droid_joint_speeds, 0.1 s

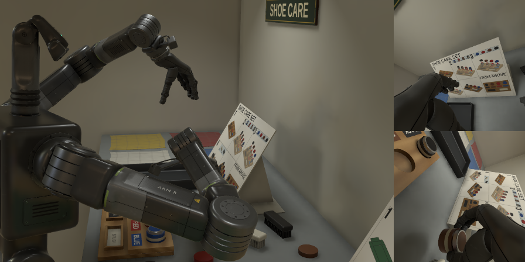R joints 69 51 -61 130 49 -76 8, 466 -156 102, 37 -26 -89, 58 81 0, 40, tips 15 17 124, 24 71 125, 7 72 126, -10 42 56, -22 42 51. L joints 122 18 -76 92 81 -101 72, 481 12 353, 0 0 -100, -100 0 0, 96, tips 15 12 123, 21 -106 124, 4 -106 125, -13 -107 122, -28 -104 102. Torso joints 234. Base. Camera -312 -1056 602, 61 75 -25, 78 -63 0

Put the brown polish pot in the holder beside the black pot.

[0.09, -0.58, -0.16, 0.20, -0.28, -0.57, 0.48, 0.73, 0.000, 0.000, 0.000, 0.000, 0.000, 0.000, 0.000, 0.000, 0.000, 0.000, 0.000, 0.000, 0.000, 0.000, 0.000, 0.00, 0.00, 0.00, 0.00, 0.00, 0.00, 0.00, 0.00, 0.000, 0.000, 0.000, 0.000, 0.000, 0.000, 0.000, 0.000, 0.000, 0.000, 0.000, 0.000, 0.000, 0.000, 0.000, 0.000, 0.000, 0.000, 0.00]
